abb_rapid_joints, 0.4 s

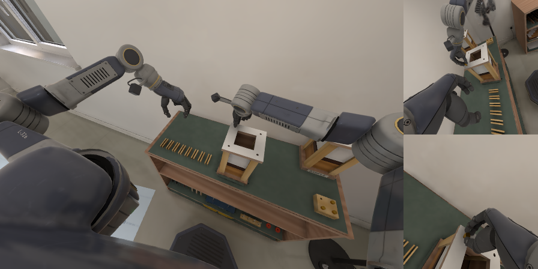R joints 1 97 -100 71 64 -72 77, 578 72 307, 0 0 -100, 100 2 0, 8, tips 15 35 124, 24 58 126, 6 59 125, -10 40 66, -21 39 59. L joints 78 97 -81 93 124 -73 -48, 445 301 383, 0 0 -100, -48 88 0, 50, tips 15 -14 125, 24 -79 126, 6 -79 125, -10 -40 66, -21 -39 59. Torso joints 674. Base. Camera 105 34 752, 59 27 -76, 41 -91 0
T_ROB_R: MoveAbsJ [0.5,97.1,-99.9,71.4,63.8,-71.6,77.0], vmax, fine, tool0;
T_ROB_R: g_MoveTo 8.2;
T_ROB_R: Set_thumb [14.8,35.3,124.5];
T_ROB_R: Set_index [24.1,58.0,125.9];
T_ROB_R: Set_middle [6.5,58.9,125.1];
T_ROB_R: Set_ring [-9.5,40.5,65.7];
T_ROB_R: Set_little [-21.4,39.2,59.4];
T_ROB_L: MoveAbsJ [78.3,97.0,-80.6,93.1,124.0,-73.0,-47.6], vmax, fine, tool0;
T_ROB_L: g_MoveTo 50.1;
T_ROB_L: Set_thumb [15.1,-14.0,124.5];
T_ROB_L: Set_index [23.7,-79.3,125.5];
T_ROB_L: Set_middle [6.0,-78.9,125.3];
T_ROB_L: Set_ring [-9.6,-40.4,65.6];
T_ROB_L: Set_little [-21.1,-38.7,59.4];
Set_torso [674.4];
Set_base [0.0,0.0,0.0];

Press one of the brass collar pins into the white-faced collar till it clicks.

T_ROB_R: MoveAbsJ [0.6,96.8,-100.0,71.4,63.5,-71.4,77.1], vmax, fine, tool0;
T_ROB_R: g_MoveTo 0.0;
T_ROB_R: Set_thumb [16.3,51.4,119.1];
T_ROB_R: Set_index [22.2,48.1,122.0];
T_ROB_R: Set_middle [5.7,51.5,122.4];
T_ROB_R: Set_ring [-9.5,40.5,60.5];
T_ROB_R: Set_little [-20.7,39.7,55.0];
T_ROB_L: MoveAbsJ [78.1,97.0,-80.6,93.0,124.0,-73.0,-47.6], vmax, fine, tool0;
T_ROB_L: g_MoveTo 50.5;
T_ROB_L: Set_thumb [15.3,-14.1,124.5];
T_ROB_L: Set_index [23.7,-79.5,125.5];
T_ROB_L: Set_middle [5.9,-79.8,125.2];
T_ROB_L: Set_ring [-9.7,-40.7,65.2];
T_ROB_L: Set_little [-20.8,-38.7,59.4];
Set_base [-0.1,0.0,0.0];
